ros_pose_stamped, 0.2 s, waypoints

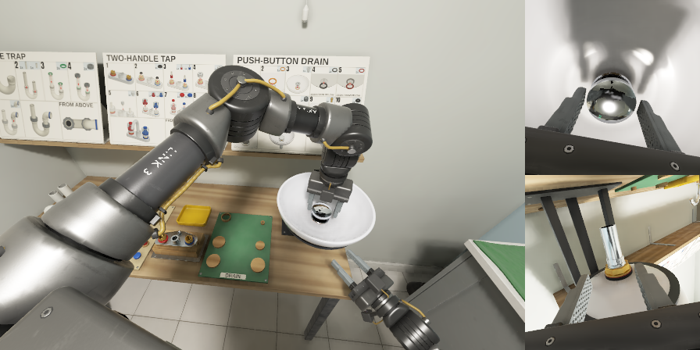R 492 -92 894, 62 79 0, -79 62 0, 56. L 564 1 1007, -1 0 -100, -3 -100 0, 67. Base. Head 21 40. Camera 129 30 1470, 72 28 -64, 36 -93 0
right_pose: {position: {x: 0.4922, y: -0.0925, z: 0.8936}, orientation: {x: -0.310, y: 0.637, z: 0.309, w: 0.635}}
right_gripper: {position: 0.0555}
left_pose: {position: {x: 0.5641, y: 0.0006, z: 1.0066}, orientation: {x: 1.000, y: -0.015, z: -0.003, w: 0.001}}
left_gripper: {position: 0.0667}
base: {forward: 0.0000, left: 0.0000, turn_left: 0.000}
head: {pan: 0.370, tilt: 0.691}

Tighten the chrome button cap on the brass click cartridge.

right_pose: {position: {x: 0.4924, y: -0.0920, z: 0.8932}, orientation: {x: -0.310, y: 0.637, z: 0.309, w: 0.635}}
left_pose: {position: {x: 0.5648, y: 0.0015, z: 1.0065}, orientation: {x: 0.971, y: 0.238, z: -0.002, w: 0.002}}
head: {pan: 0.369, tilt: 0.691}
